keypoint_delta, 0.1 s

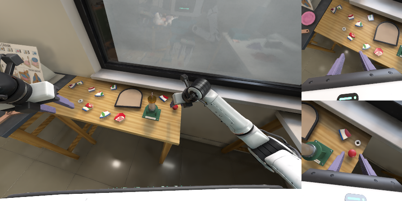R 161 486 390, -7 90 43, 99 0 17, 58. L -371 336 253, -14 91 39, 94 0 35, 58. Base. Camera 1327, 0 75 66, 100 0 0

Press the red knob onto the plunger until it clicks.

R500513505 L500500500500500500500499501 B500500500
